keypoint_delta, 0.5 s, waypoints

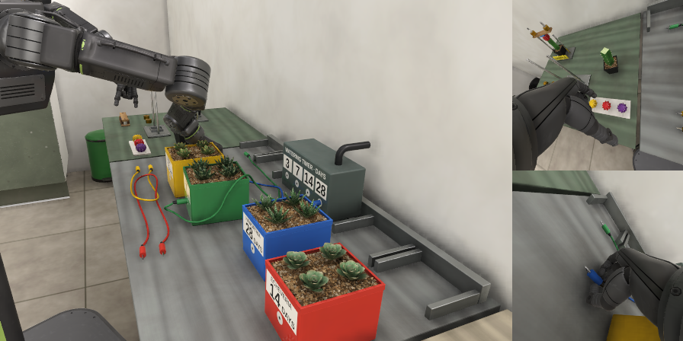R -135 481 1176, 8 99 -13, 87 0 49, 8, tips 14 25 90, 15 54 92, 5 36 62, -8 34 55, -18 33 50. L -431 303 1306, 0 95 -30, -44 -27 -86, 53, tips 12 5 105, 12 -84 105, 5 -37 63, -8 -34 55, -18 -33 50. Base. Camera 1300, 0 38 92, 100 -1 0

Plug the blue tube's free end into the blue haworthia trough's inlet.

R500500500504499501496500497t500501500i500494500m500500500r500500500l500500500 L500500500503501504499499496t500500500i500500500m500500500l500500500 B500500500
